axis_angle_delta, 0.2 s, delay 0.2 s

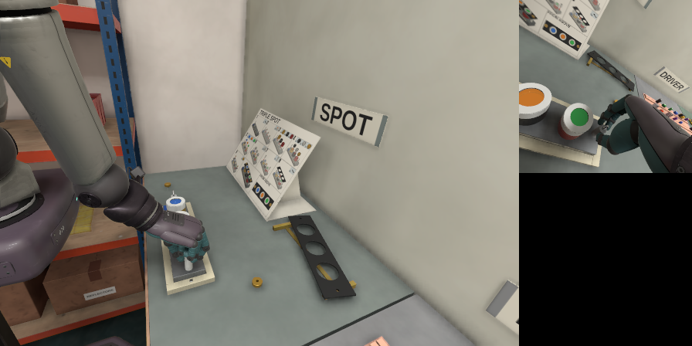R 365 -61 70, 6 4 -100, 98 -17 5, 12, tips 15 32 125, 24 59 126, 6 58 125, -10 43 56, -22 42 51. Base. Camera 320 -479 472, 40 81 -43, 91 -40 7

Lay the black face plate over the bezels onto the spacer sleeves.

position: 1.2 0.3 3.9; rotation: -0.21 0.54 -0.82 0.9; gripper: 2.6; thumb: 0.0 -0.6 -0.1; index: 0.0 0.8 -0.1; middle: 0.0 0.9 0.0; ring: 0.0 -0.2 0.5; little: 0.0 -0.1 0.3
base: 0.0 0.0 0.0
